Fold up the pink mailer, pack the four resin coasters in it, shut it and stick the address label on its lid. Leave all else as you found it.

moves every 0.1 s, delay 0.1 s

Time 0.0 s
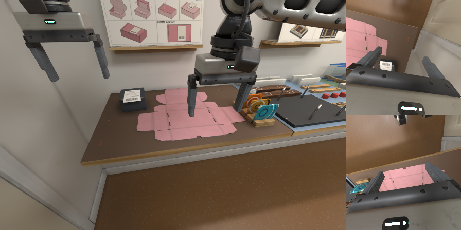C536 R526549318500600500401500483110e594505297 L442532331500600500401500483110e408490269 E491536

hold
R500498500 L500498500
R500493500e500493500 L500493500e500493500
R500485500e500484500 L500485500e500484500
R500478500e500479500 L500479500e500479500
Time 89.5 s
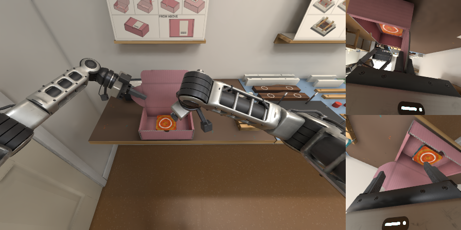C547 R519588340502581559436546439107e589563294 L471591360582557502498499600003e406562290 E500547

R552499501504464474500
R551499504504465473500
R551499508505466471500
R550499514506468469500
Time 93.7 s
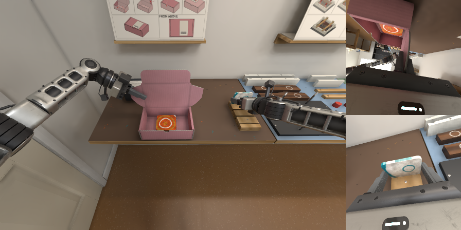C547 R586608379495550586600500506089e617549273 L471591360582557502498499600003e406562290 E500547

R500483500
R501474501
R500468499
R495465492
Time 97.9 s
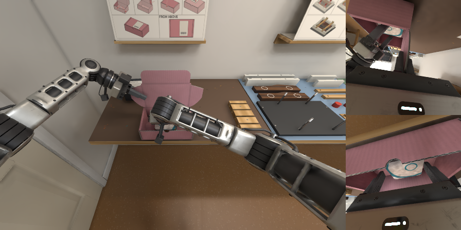C547 R493615346499587550400500498104e559580292 L471591360582557502498499600003e406562290 E500547

R500477495e501491507
R500470495e499490508
R504466495500499500495
R513466495501498500500
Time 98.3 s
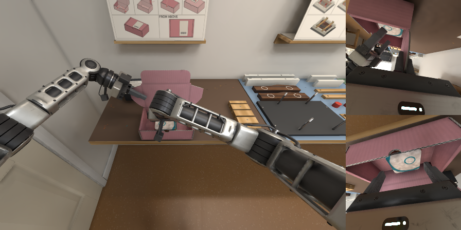C547 R493607344499587550400500498104e560577294 L471591360582557502498499600003e406562290 E500547

R526469496502491502474
R537475498504480505500
R545481500506471507474
R549487500507465507500
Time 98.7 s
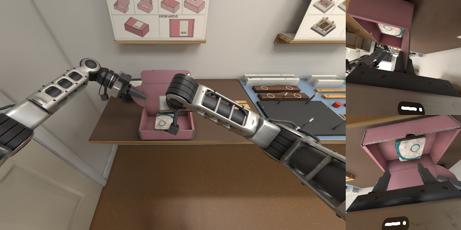C547 R503593342488585552402497483073e573574294 L471591360582557502498499600003e406562290 E500547

R548490502508464507474
R543492506507466508500e564475462
R539493509507467508480e547473469
R536494515507469507500
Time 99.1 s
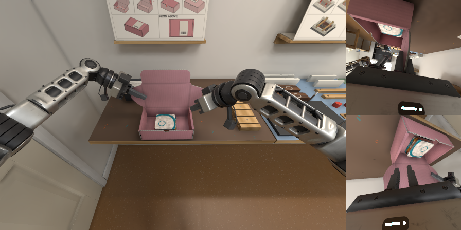C547 R522589343454576545423491436021e604568279 L471591360582557502498499600003e406562290 E500547

R533496520507471507500
R527498523506471507500
R518500527506473506500
R509501531506475506500
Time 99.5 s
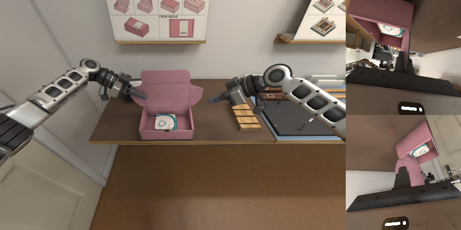C547 R537587351430567526458492409000e610563275 L471591360582557502498499600003e406562290 E500547

R500504530506476505500
R487507527505479505500
R476509522504483503500
R473508512503490501500
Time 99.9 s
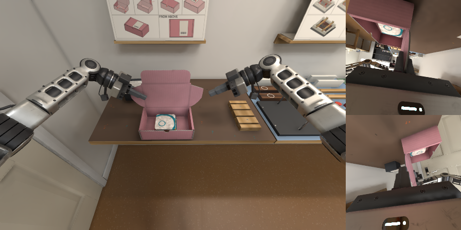C547 R537588363419558505492498400000e595563290 L471591360582557502498499600003e406562290 E500547

R477506503
R487505499
hold
R500501500500500500500
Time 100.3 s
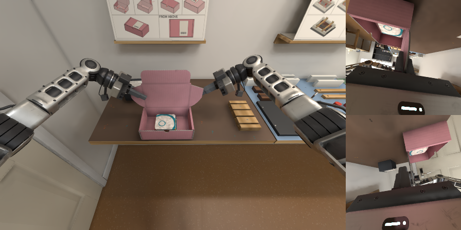C547 R528591366418557499502500400000e586562296 L471591360582557502498499600003e406562290 E500547

hold
hold
R502499496
R504500492500500500515
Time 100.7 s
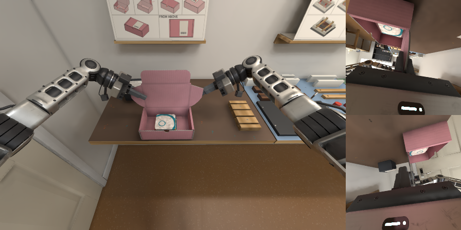C547 R528591366418557499502500400000e586562296 L471591360582557502498499600003e406562290 E500547

R502500491
R498500491500500500515
R493500491
R488500491500499500509
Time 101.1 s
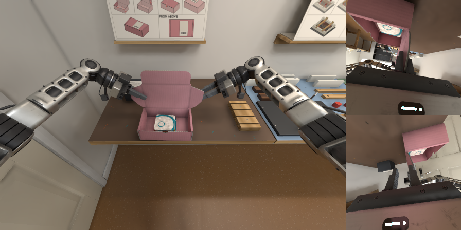C547 R528591363418557499501500400030e589564293 L471591360582557501499499600003e406562290 E500547

R484500492
R480500493499500500510
R478500494
R477500495500500501497
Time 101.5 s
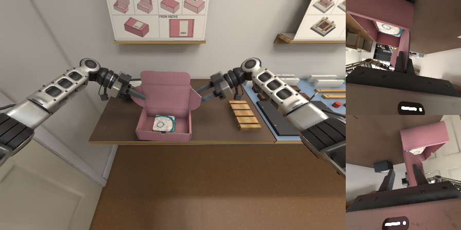C547 R523591360418558498502500400048e589566292 L471591360582557501500499600003e406562290 E500547

R478500497
R478500500500500500486e492499505
R479500504
R481499507500501501468
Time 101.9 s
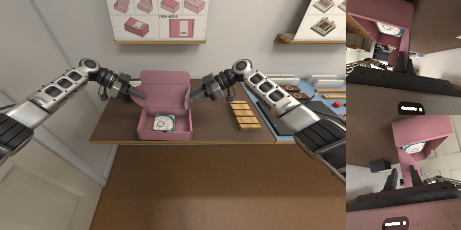C547 R515591358418558498502500400032e587567293 L470591360582557502499499600003e406562290 E500547

R489500507
R495500504
R496500503500500500500 L504500499500500500500
L504500499500500500523
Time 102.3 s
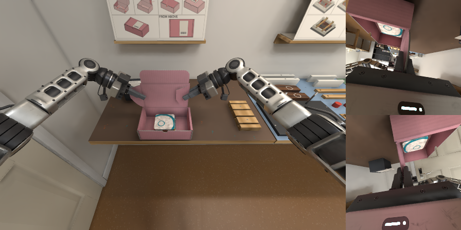C547 R511591360418558498502500400005e583566295 L470591360582557502498499600003e406562290 E500547

hold
hold
hold
R501500500 L497500500
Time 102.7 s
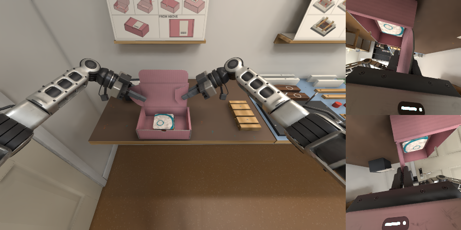C547 R510591361418558498502500400005e582566295 L471591360582557502498499600026e406562290 E500547

L482497501
L465495502499500500500
L455496502
L455499502500500500484
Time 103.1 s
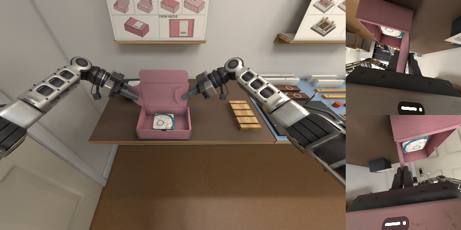C547 R510591361418558498502500400005e582566295 L461590361582557502498500600026e404561289 E500547

L469500506
L485502510500500500474
L499502512
L506503510
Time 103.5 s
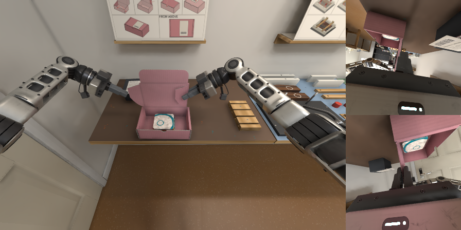C547 R510591361418558498502500400005e583566295 L450590364582557502498500600000e405558291 E500547

L515502506
L519503500
L514502494
L506501490500500500515
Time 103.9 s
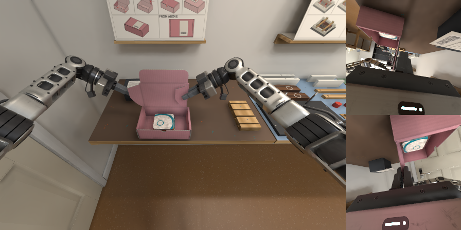C547 R510591361418558498502500400005e582566295 L456591365582557501498500600000e407558292 E500547

L503499490
L504500490500500500519
L508500491e491501493
L512500490499500500509
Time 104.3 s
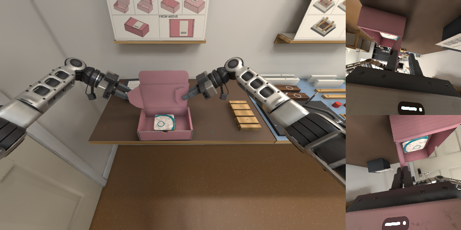C547 R510591360418558496504500400005e582566296 L458591361582558502497499600030e404561289 E500547

L517499492
L519499493500501499510
L521499494
L521500495500500499497
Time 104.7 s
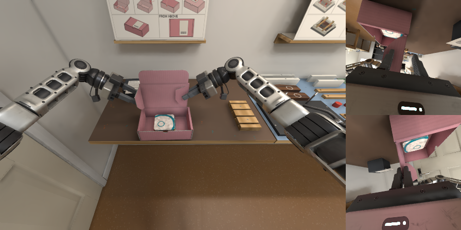C547 R510591360418558496504499400005e582566296 L464591358582558502498500600048e402561287 E500547

L522500498
L521500501500500500486
L519500505
L517500507500500500469
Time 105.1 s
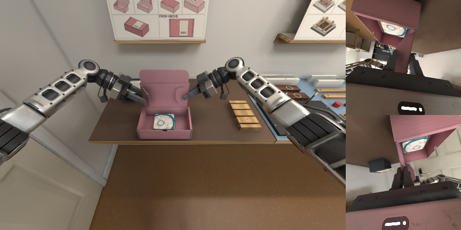C547 R510591361418558498502500400005e583566295 L474591358582557502498500600031e405563289 E500547

L510500506
L506500503
hold
hold
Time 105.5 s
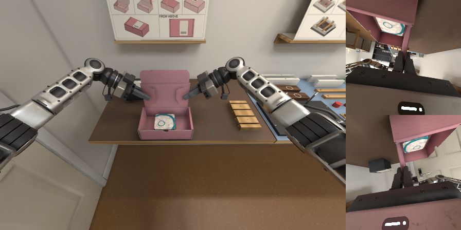C547 R511591361418558497503499400005e583566296 L475591360582558501499500600007e407562290 E500547

hold
R495500497501501501527
R496500494501501501540
R505500493500502500533
R519500496
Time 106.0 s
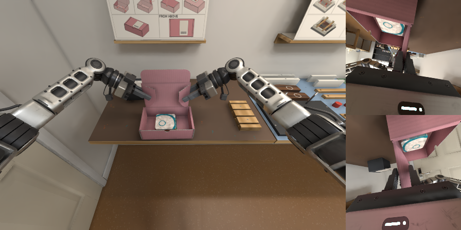C547 R510591359418557498503500400044e583567295 L476591360582558502498500600006e408562291 E500547

R529498499
R534494502
R531482508500500497500
R524469513500499493481
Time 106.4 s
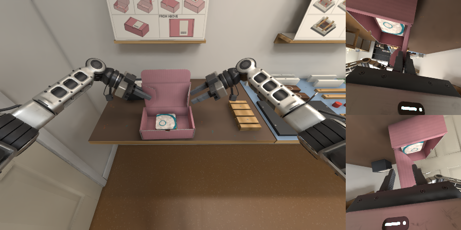C547 R521590359418557499501500400046e590566292 L476591360582558502498500600006e408563291 E500547

R510457517500499491500
R497452517500500490475e486460523
R478456514500500489500e478461522
R463465509500500489490
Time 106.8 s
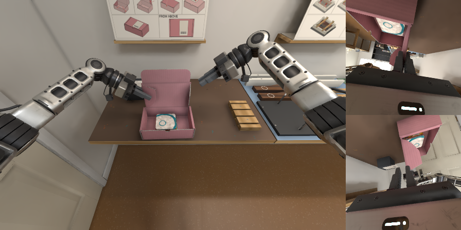C547 R525571366427568499502500400010e585549301 L476591360582558502498500600006e408563291 E500547

R452478503500500489500
R451488500501500490500
R456496498501500491500
R464499496500501492500
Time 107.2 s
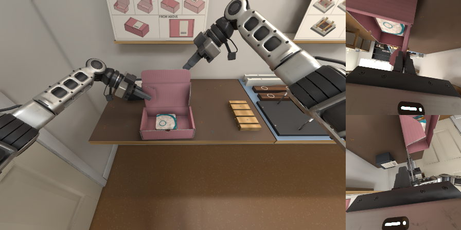C547 R506562367438579499502500400000e570541307 L476591360582558502498500600006e408563291 E500547

R475501492
R485502490500500499514
R494503489
R498504489500500500525
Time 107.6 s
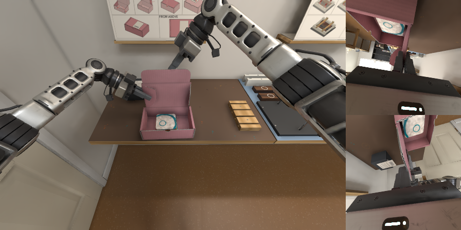C547 R496563364443582499501500400013e567541308 L476591360582558502498499600006e408563290 E500547

R498508489
R498512490500499500509 L500500503
R498518492
R499521494499499500505e508510496
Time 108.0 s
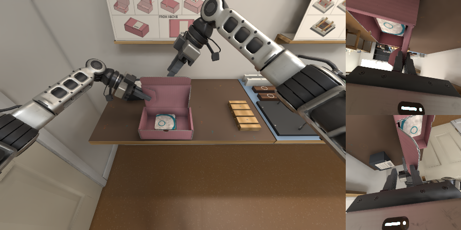C547 R496564360443582500501501400034e569543307 L476591359582558501500499600007e408563291 E500547

R499520496
R500516497498500500500 L500500501499498500525
R500516497488500500500 L498500498
R500518497479500499500 L494500495499499500525
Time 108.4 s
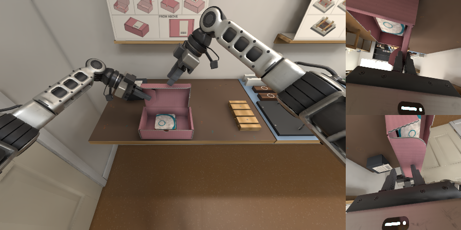C547 R496570358442582496502497400040e570546307 L476591360582557502498499600032e407563290 E500547

R500516497485500499500 L486500495
R500513496497500500497 L478501496
R500510497503500500500 L471499498
R500507499504500500500 L465496498500500500494
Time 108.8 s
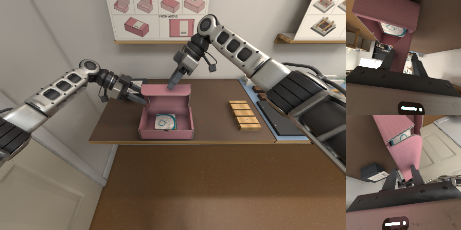C547 R496575356443580483502480402037e566546307 L470591358582557502498500600046e404563288 E500547

R500506500 L460490492e478490487
L460487484
L474490487
hold
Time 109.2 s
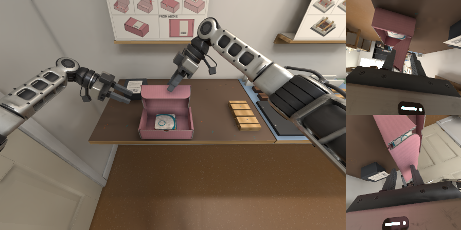C547 R496576356443581485502483401037e568548307 L454587354582557502497500600040e395560282 E500547

hold
hold
hold
hold
R502506493506501499500 L500501503504498504500
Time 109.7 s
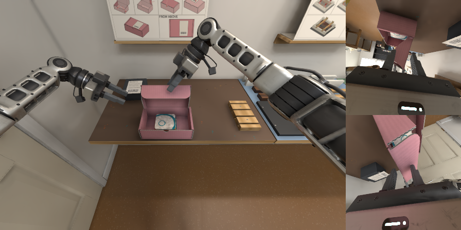C547 R496576356443581485502483401037e568548307 L452586352582557502498500600040e394559281 E500547

R503510484512502499500 L499502506509495509500
R504515477515501500500 L498503508512493511500
R503519476516500500503 L498504510513492512500
R502523476518500499500 L498505512514492513500
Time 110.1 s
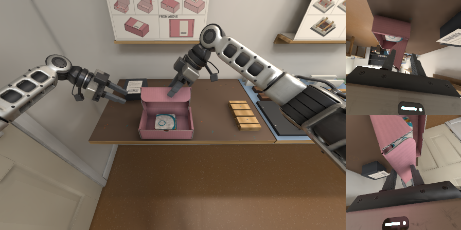C547 R496578350442582498500497400038e577553303 L452587355575565513492488599040e391558278 E500547

R501525477521500499500 L498505512515491514503
R501525479525500500497 L498505512516491515500
R501525482527499500500 L498505512517491516500
R501524486526499500500 L498504512517491515500
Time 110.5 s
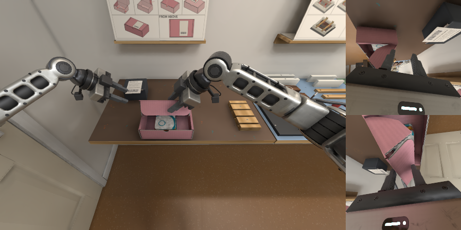C547 R497586341443578523500529404040e590561294 L451589359557573537485465592043e388557275 E500547

R501522489523500500500 L498504512517490515500
R501519492519500500500 L498505512517490516500
R501516494515500499500 L499504512517491516500
R501513496511500499500 L498504513516491515500
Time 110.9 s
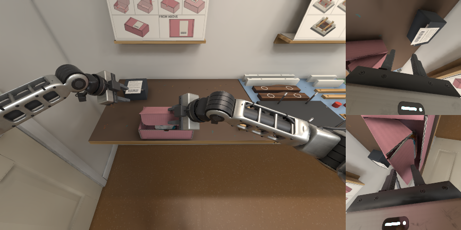C547 R497595335442564550500561421039e596572283 L450591365530570564485437576043e388558274 E500547

R501511496506500500511 L497505512515491514500
R501511494495500500500 L498504511515491514500
R500511492485500500505 L498503510515492513500
R500512491480500499500 L498502509513492512500
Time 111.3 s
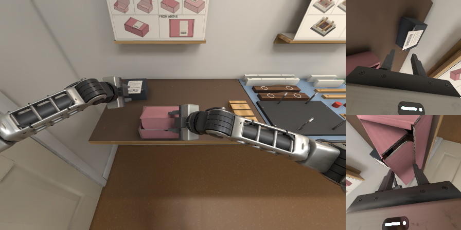C547 R497599333442562553500565424051e597574281 L450593369510560579490421561043e392563276 E500547

R500513492481500499500 L498502506511493510500
R500512494485500500500 L499501503507496506500
R500511495488500500500
R500511497491500500500e498497504
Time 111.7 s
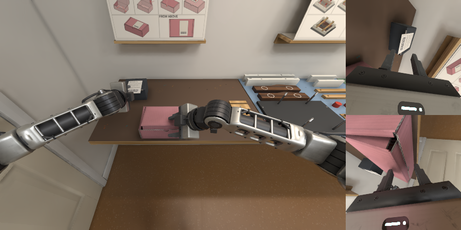C547 R497604330442574535500544410056e595571284 L449594371495547588497412547043e396568277 E500547

R500513499493500500503
R500509500
R500504500
L500500501
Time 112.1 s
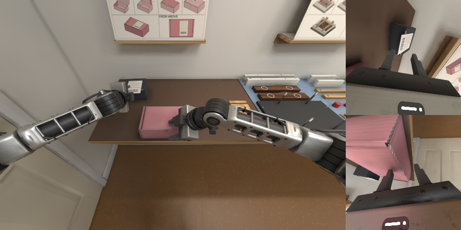C547 R497608329442576528500535406056e595571285 L449593372495547588497412547043e396568277 E500547

hold
hold
hold
hold
R502494499 L500504508
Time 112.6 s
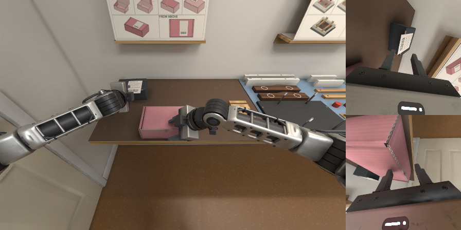C547 R497608329442576528500535406059e595571285 L449593372495547588497412547043e396568277 E500547

R504484498499500499504 L500509516
R509476502497500498500 L500512521
R516476506495500497505 L499513523500499500500
R522477512493501496500 L499513522
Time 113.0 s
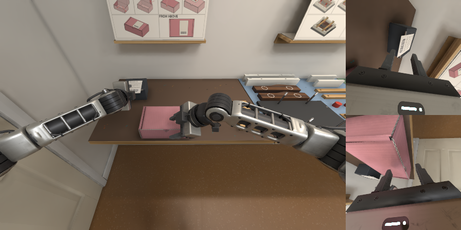C547 R499602329443578527501533406063e596568286 L449596377495547588497412547043e399569279 E500547

R526480516492501495506 L500511519
R527482519491501494500 L499508515
R528484521491501494505 L499505510500500500477
R528485522491501494500 L500503505
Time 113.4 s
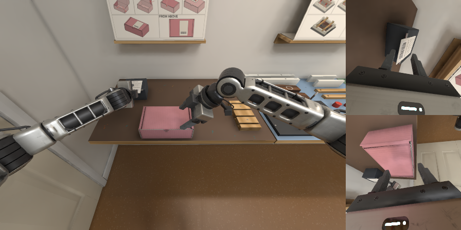C547 R509594335450584518501522402074e598560289 L448601386494547588497412547043e404571283 E500547

R528487522491501494505 L500501502500500500465
R526490522492501495500
R524492520492501495506
R519494516493501495500
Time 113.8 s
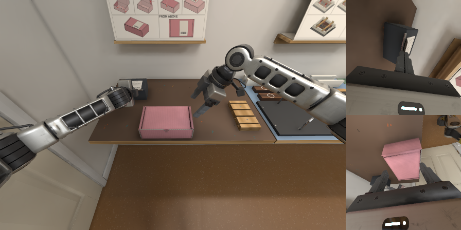C547 R522588346458590506501507400091e596552294 L448601388494546588497411546000e405571284 E500547

R514495512494501495500
R507498507
R503499503499500499500
hold
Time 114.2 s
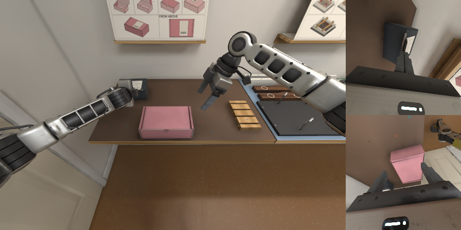C547 R527586350462593500501500400090e594550296 L448601388494546589497411546000e405571284 E500547

R500500500
hold
hold
R500501500
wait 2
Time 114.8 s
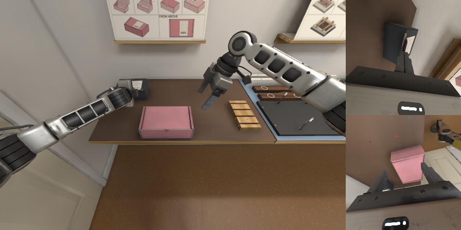C547 R528586350462593500501500400090e594550296 L448601388494546589497411546000e405571284 E500547

hold
L500497497
L500489496e495492502
R500500500 L500479493e492489502
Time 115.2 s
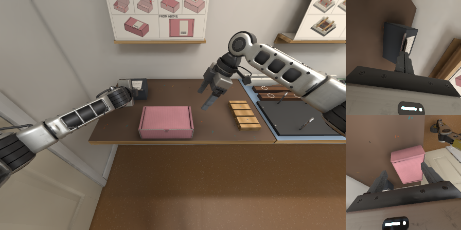C547 R528586350462593500501500400090e594550296 L449599387494547588497412547000e404569284 E500547

L500473491e491488501
L501470487
L502468483
L510474476
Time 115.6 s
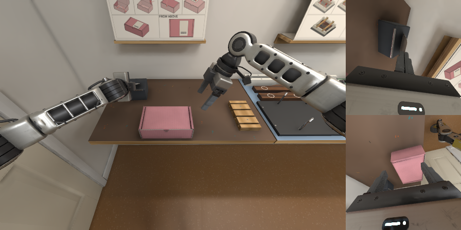C547 R528586350462593500501500400090e594550296 L449587381494547588497412547000e400565283 E500547

L519481470
L525486465
L528487461500501500500
L531490459
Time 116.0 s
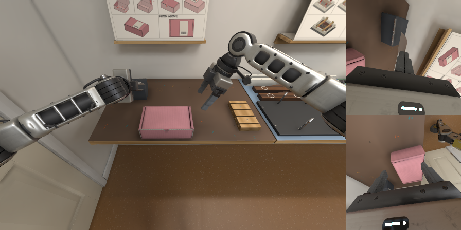C547 R528586350462593500501500400090e594550296 L457580369494547588497412547000e399565283 E500547

L532493459500501500500
L535497460500501500500
L536501462500501500500
L540507467500501500500e530513511
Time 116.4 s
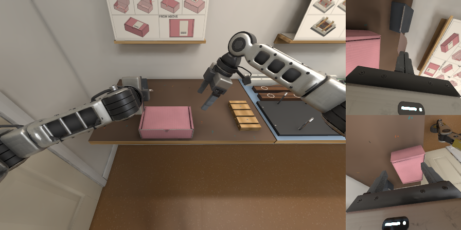C547 R528586350462593500501500400090e594550296 L471577352496547588498412547000e404568284 E500547

L543512474500501500500
L543515482500501500500
L540517488500501500500
L533516494500502500500
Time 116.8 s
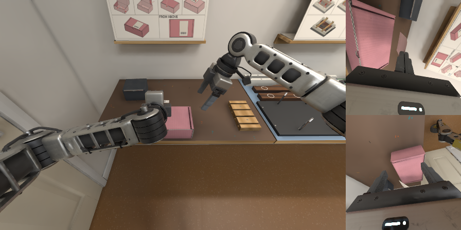C547 R528586350463593500501500400090e594550296 L489583342497547588499412547000e419575289 E500547

L525513497
L513507499
L505502500
hold
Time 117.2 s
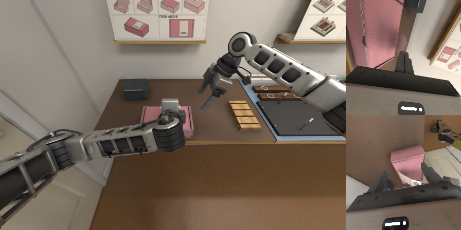C547 R528586350462593500501500400090e594550296 L497587341498547588499412547000e428578290 E500547

L500500500
hold
hold
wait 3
R494503504500500500470 L500506500500499500500
